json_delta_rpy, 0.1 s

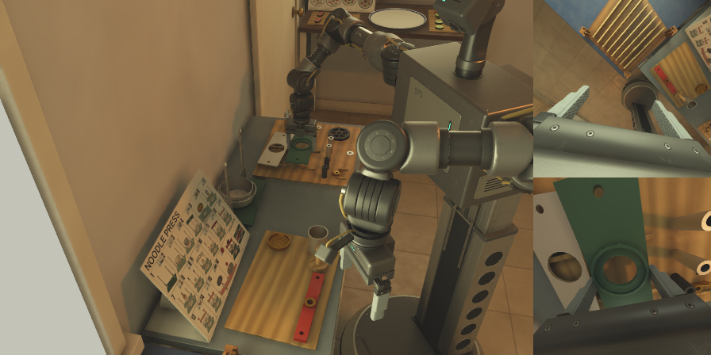R 235 -613 61, 0 0 -100, -85 53 0, 88. L 517 390 472, 0 0 -100, 0 -100 0, 110. Base. Camera 831 888 1168, -22 -76 -61, -95 31 -4

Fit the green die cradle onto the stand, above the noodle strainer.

{"right": {"position": {"x": 13.0, "y": 9.8, "z": 15.2}, "rotation": {"roll": 0.0, "pitch": 0.0, "yaw": 0.2}, "grip": 0.71}}
